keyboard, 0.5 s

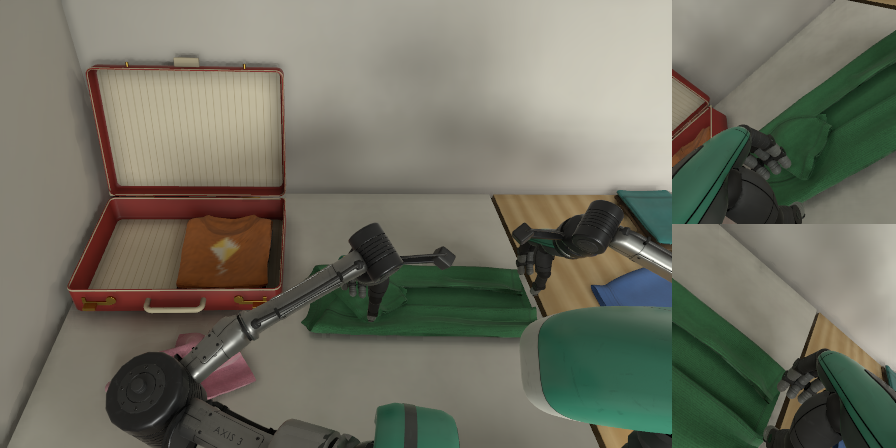R 385 688 668, 0 100 -8, -4 8 100, 40, tips 15 19 125, 21 75 126, 4 74 125, -13 75 122, -28 77 109. L 83 684 597, 1 100 -9, 4 -9 -100, 41, tips 15 -19 124, 21 -74 125, 4 -75 125, -13 -75 122, -28 -77 109. Base. Camera 769, 2 65 76, 100 -4 0

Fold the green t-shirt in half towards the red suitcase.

R> d4 f1 s10 i2 q13 z2 middle 0 1 0 L> d23 w20 i2 e8 z2 ring 0 -1 0
